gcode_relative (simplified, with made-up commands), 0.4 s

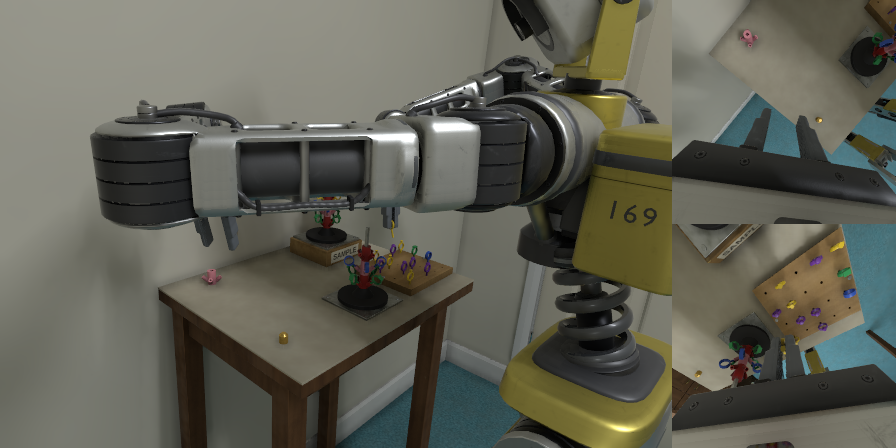R 426 -134 138, -12 3 -99, -26 -96 0, 7. L 470 262 172, 19 -31 -93, -86 -51 0, 36. Base. Camera -187 648 454, 67 -67 -31, -70 -72 5

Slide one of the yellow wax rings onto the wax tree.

T1 G91 G1 X-20.1 Y28.9 Z10.6 A3.1 B10.0 C-41.8 S6.8
T2 G91 G1 X12.2 Y29.8 Z1.3 A0.5 B0.6 C-2.1 S36.2
